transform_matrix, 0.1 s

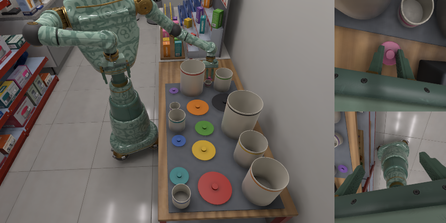R 409 -40 348, 0 0 -100, 0 -100 0, 110. L 245 641 24, 33 -14 -93, -39 -92 0, 24. Base. Camera 1301 -109 982, -65 24 -72, 39 92 -4
right matrix: 1.000 0.000 -0.001 0.409 0.000 -1.000 0.000 -0.040 -0.001 0.000 -1.000 0.348; gripper: 0.110
left matrix: 0.858 -0.392 0.332 0.245 -0.366 -0.920 -0.140 0.641 0.360 -0.001 -0.933 0.024; gripper: 0.024
base: 0.000 0.000 0.000

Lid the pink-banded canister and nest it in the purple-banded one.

right matrix: 1.000 -0.001 -0.001 0.409 -0.001 -1.000 0.000 -0.040 -0.001 0.000 -1.000 0.348
left matrix: 0.805 -0.391 0.445 0.243 -0.342 -0.920 -0.190 0.642 0.484 0.000 -0.875 0.026
